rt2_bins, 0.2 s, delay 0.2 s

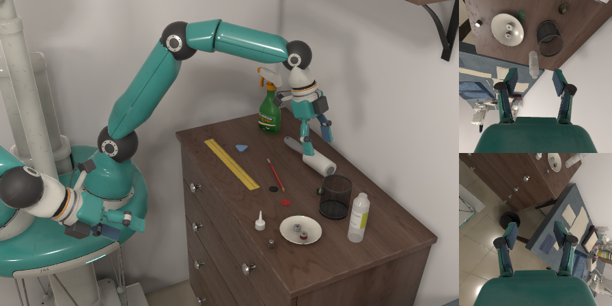R 461 121 221, -1 72 -70, 59 57 57, 68. L 365 639 233, 28 19 -94, -36 93 8, 66. Camera 1227 1 899, -76 35 -55, 42 91 0

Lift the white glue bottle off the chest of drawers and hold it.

0 133 142 116 165 156 118 74 163 144 110 130 109 143 80
